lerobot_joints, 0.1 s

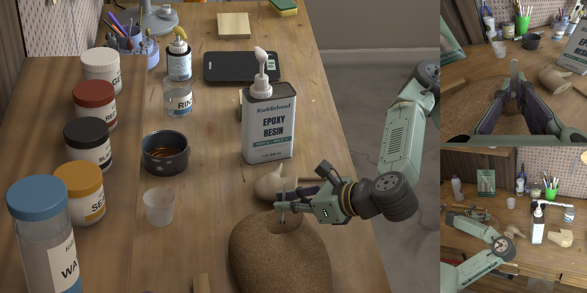R joints 60 109 -80 130 -129 102 102, 751 -78 1016, 71 -52 -48, -59 -81 1, 8. Torso joints 610. Base. Camera 952 1032 1980, -5 -80 -59, -100 7 0
{"j1.pos": 60.2, "j2.pos": 109.0, "j3.pos": -80.2, "j4.pos": 129.6, "j5.pos": -128.8, "j6.pos": 102.2, "j7.pos": 101.7, "grip.pos": 7, "t1.pos": 609.8, "forward.pos": 0.0, "left.pos": 0.0, "turn_left.pos": 0.0}

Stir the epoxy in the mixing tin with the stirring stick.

{"j1.pos": 60.5, "j2.pos": 108.9, "j3.pos": -80.2, "j4.pos": 129.6, "j5.pos": -129.2, "j6.pos": 101.9, "j7.pos": 101.7, "grip.pos": 0, "t1.pos": 609.8, "forward.pos": 0.1, "left.pos": 0.0, "turn_left.pos": 0.0}
